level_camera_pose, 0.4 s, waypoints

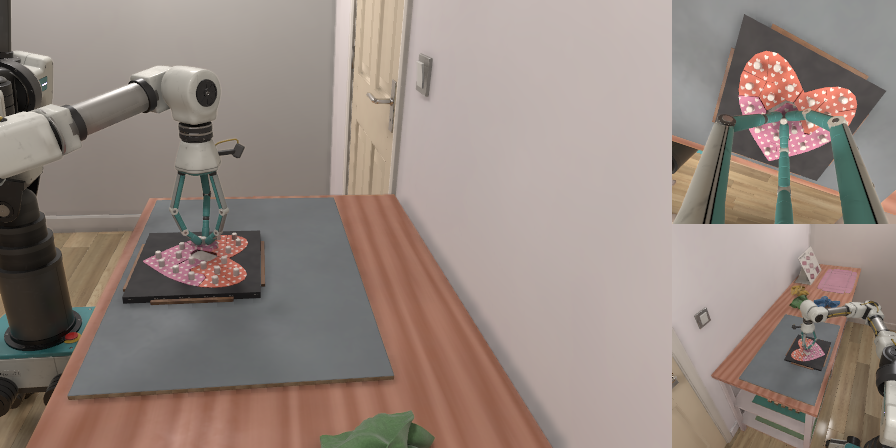R -245 475 943, 0 100 0, 4 0 -100, 7, tips 0 -10 199, 8 4 199, -9 6 199. Base. Camera 535, 2 42 91, 100 -4 0
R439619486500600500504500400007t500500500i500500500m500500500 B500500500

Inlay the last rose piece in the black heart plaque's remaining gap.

R437622486500600500496500400000t500508497i489494495m512492495
